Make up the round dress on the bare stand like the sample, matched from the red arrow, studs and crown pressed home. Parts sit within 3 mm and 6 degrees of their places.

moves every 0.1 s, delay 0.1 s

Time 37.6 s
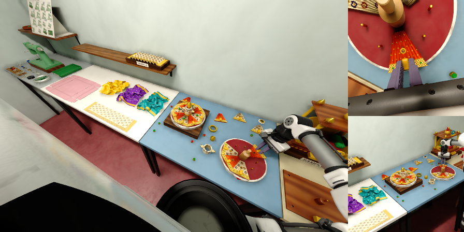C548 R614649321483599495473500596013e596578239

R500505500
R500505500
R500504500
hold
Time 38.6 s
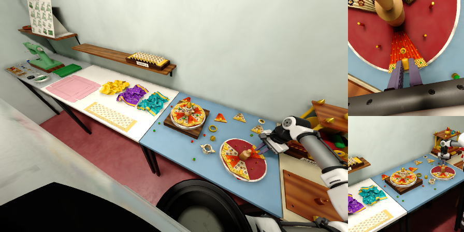C548 R614650321483598495473500596017e596579239

hold
R500499500
R500492501
R500484503500498500500e501488504
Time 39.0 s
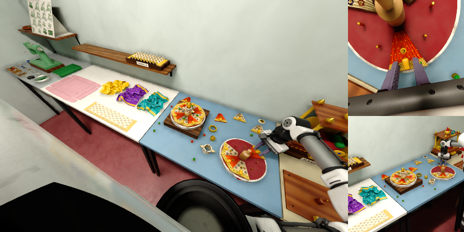C548 R614649321483598495473500596029e595579239

R497477510500492500500
R493477519500485500500
R489484530499477501500
R486491538499470501500
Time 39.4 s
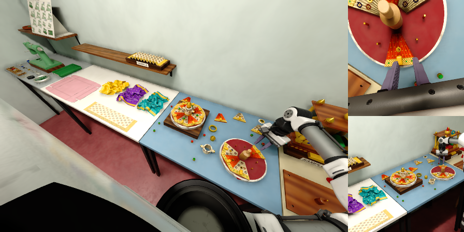C548 R612641327484598492458500591029e596574244

R484495541499467501500e496497548
R483497540499467501500e493496545
R482498539499467501500e491498546
R481499539499466500500e489500544
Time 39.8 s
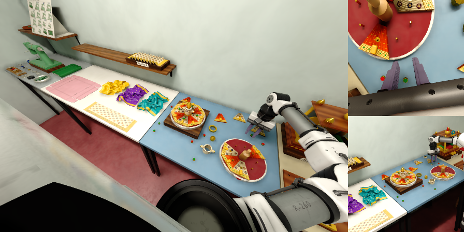C548 R605639344488598484421500561029e594573263

R481499539500466500500
R480500538499466500500e484498541
R480500538499466500500e482497542
R479499538499466500500e480496540
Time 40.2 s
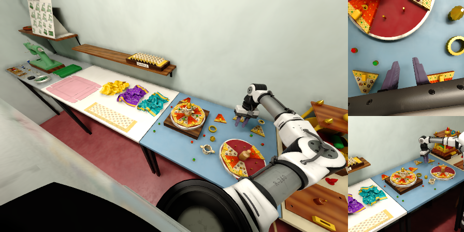C548 R595640362498597478400500509029e586573286

R478499537499466500500
R477499537499466500500
R476501536499466499500
R475501536500466499500e478499529
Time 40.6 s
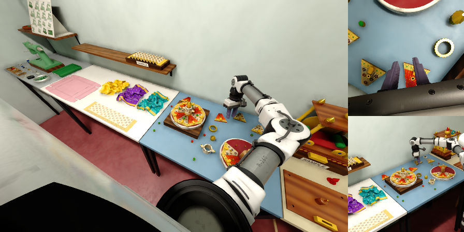C548 R587638376508597477406499466029e579572298

R474501536500466499500e477498527
R473502535499466499500e475498526
R472503534499466499500
R472501535500466499500
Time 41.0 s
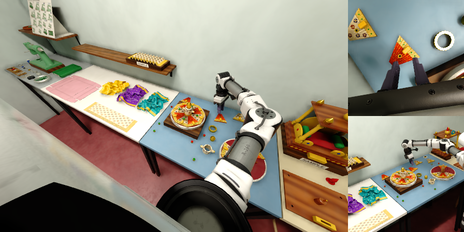C548 R574640393520597484439499420029e566573313

R471501534500466499500
R469502533500466499500
R468503533500467499500
R467503532500467499500
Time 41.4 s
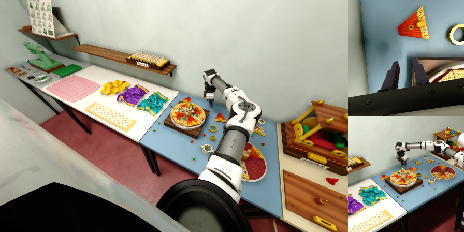C548 R563641405526596494479499402029e559574319

R466503531500466499500e478499514
R465503531501466498500e478499514
R464504530501466498500e479500512
R463505529501467499500
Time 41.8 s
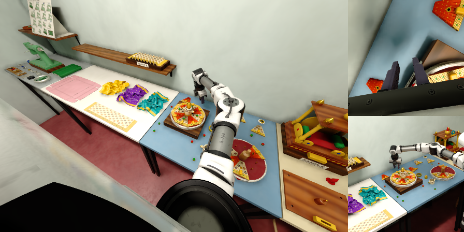C548 R548642419527596508528499404029e548574325

R462505528501467499500
R462507527501467499500
R464509524501470499500
R469510520501475500500
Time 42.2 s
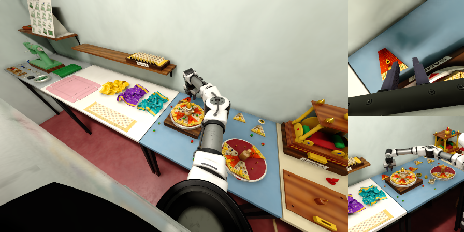C548 R532645430522595520570499428029e538577330

R478509514501483500500
R488508508501490500500
R495505503
hold
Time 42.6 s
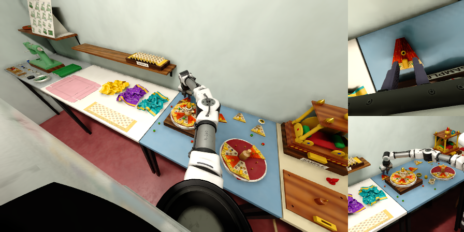C548 R524649435517595525584500446029e531581332

R500500500500500500500
hold
hold
R498505498
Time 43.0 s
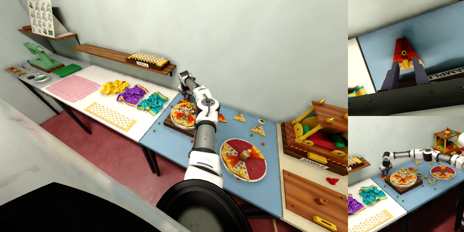C548 R524649435517595525584500446029e530581332

R496510497
R496515498
R498516499
R499512500e496503501
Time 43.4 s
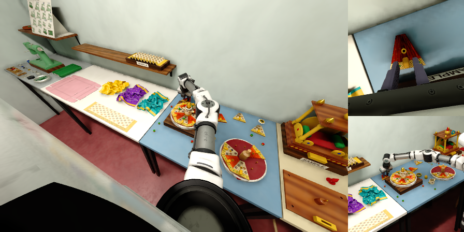C548 R522654435517595525584500446029e531583332

R500507500
R500503500
hold
hold
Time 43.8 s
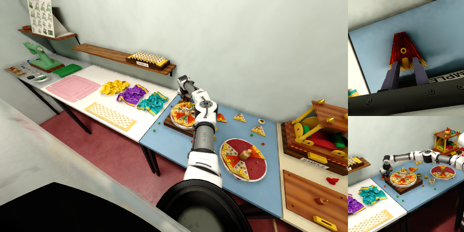C548 R522656434517595526584500446029e530584332

hold
R500500500500500500471
hold
hold
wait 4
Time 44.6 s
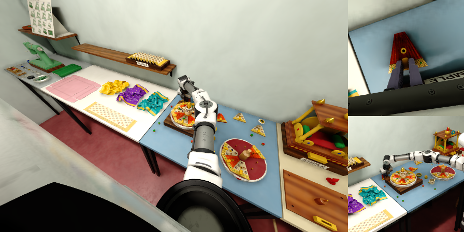C548 R522656435517595526584500446013e530584332

hold
R500496500
R501489499500501500500
R510481496500505500500
R524473492500511500500
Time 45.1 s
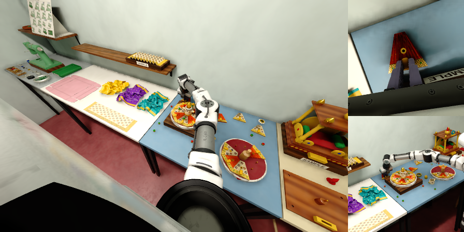C548 R524652434518595525582500443013e532582332

R537473486500517500500
R546477481500523500500e530483488
R549483477500526500500e529485488
R549487474499528500500e528489487
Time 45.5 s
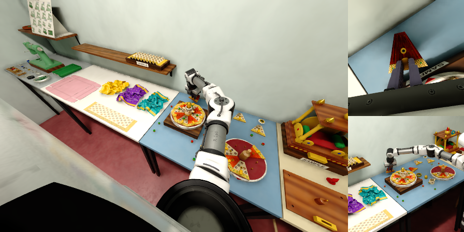C548 R539643428524595520565500424013e541576329

R547490470499529500500
R546493468500529500500e528492483
R543495465500529500500e528492482
R540496462499530500500e526493481
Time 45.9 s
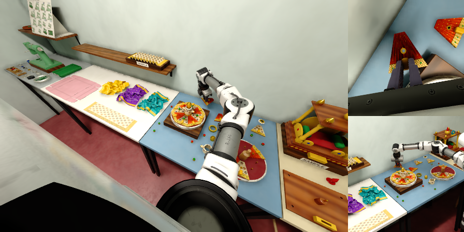C548 R559639415530595509528500404013e554572322

R536496460499531501500e526495479
R533499457499531501500e526495478
R530500454500530500500
R526501452500530500500
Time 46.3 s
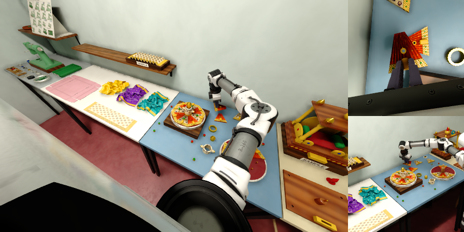C548 R574638398530595495483500401013e565570313

R522501450499531500500
R518502449499531500500e525497468
R514503448499530500500e524495466
R511504446499529501500
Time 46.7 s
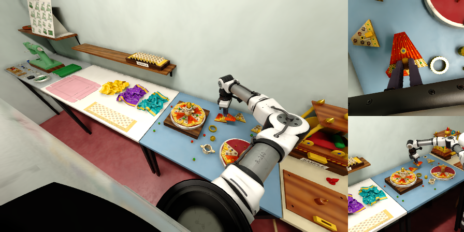C548 R584638373525595481438501422013e580568296

R507505445500529501500
R504507444500529501500e522501456
R501507446499527501500e518501459
R499508450499524501500e515502460
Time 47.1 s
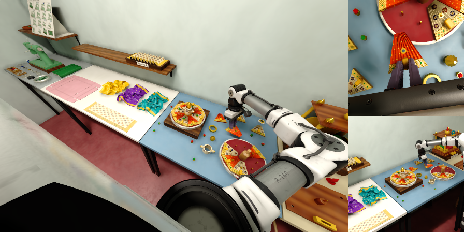C548 R586641350514595473411500454013e590568278

R497509460500519500500
R497509473500513500500
R498506487499507501500
R499503496
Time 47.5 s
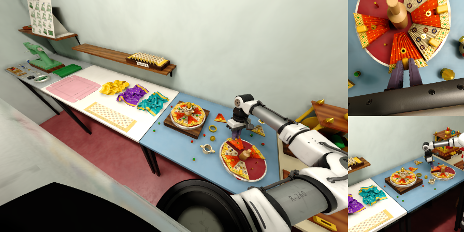C548 R586644338508595470404500473013e593570267

hold
R500500500
hold
R500501500
R499503500
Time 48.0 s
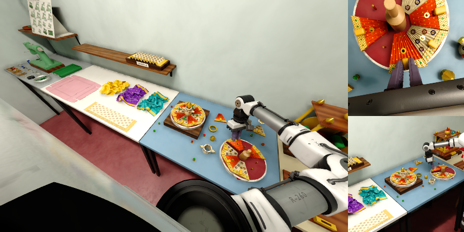C548 R586644337508595470404499473013e593570267

R499505500
R499506500
R500506500
R500506500
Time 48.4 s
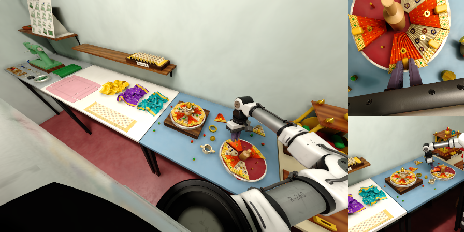C548 R585647337508595470404499473013e593571268

R500506500
R500506500
R500506500
R500506500
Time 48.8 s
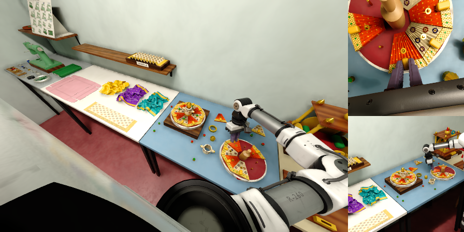C548 R585649337508595470404499473013e593573268

R500504500
R500502500
hold
hold
R500501500500500500516
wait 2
